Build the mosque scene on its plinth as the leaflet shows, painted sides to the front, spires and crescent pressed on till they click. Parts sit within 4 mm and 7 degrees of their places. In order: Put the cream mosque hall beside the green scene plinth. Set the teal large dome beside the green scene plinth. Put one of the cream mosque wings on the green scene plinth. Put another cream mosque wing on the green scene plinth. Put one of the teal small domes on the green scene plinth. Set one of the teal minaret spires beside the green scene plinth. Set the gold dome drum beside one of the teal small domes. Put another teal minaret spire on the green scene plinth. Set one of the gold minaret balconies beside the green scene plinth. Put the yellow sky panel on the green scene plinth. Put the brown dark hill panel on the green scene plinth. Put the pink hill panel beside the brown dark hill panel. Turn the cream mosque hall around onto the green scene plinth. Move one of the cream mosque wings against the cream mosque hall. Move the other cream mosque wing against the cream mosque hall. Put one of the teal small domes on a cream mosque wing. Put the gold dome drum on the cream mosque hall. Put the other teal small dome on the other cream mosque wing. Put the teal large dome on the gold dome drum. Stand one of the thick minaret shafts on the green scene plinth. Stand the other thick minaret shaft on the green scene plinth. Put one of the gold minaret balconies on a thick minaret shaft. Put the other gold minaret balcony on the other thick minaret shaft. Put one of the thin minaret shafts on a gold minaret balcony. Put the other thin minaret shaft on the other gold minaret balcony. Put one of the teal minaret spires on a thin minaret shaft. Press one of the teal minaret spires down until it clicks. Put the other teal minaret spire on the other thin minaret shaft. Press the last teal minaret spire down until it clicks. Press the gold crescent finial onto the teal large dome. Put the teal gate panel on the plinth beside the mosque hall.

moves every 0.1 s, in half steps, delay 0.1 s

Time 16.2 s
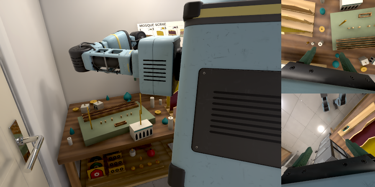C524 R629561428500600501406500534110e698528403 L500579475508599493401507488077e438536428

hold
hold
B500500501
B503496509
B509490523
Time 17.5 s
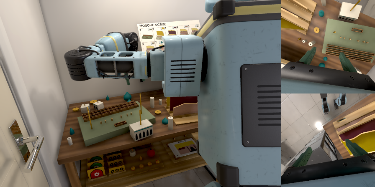C524 R627561457500600500400500504110e700529454 L490579462510599496409507458077e445536398

B511489528
hold
hold
hold
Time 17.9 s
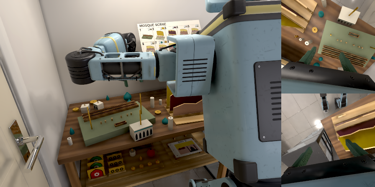C524 R625561466500600500400500494110e698529469 L488579458510599497414507450077e449536390

hold
hold
hold
hold
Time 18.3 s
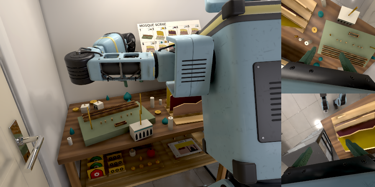C524 R625561465500600500400500495110e698529468 L487579458510599497413507450077e449536390

hold
L487480498504504503500
L473464501509506504500
L461486525513508507500
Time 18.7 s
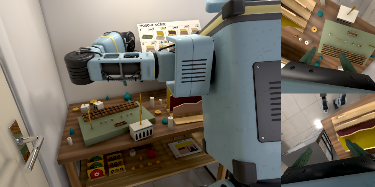C524 R625561465500600500400500495110e698529468 L485575458509600500412507453077e449535388

L456522557514510509500
L461542580514512509500
L470546588514512509500
L475548590514512509500
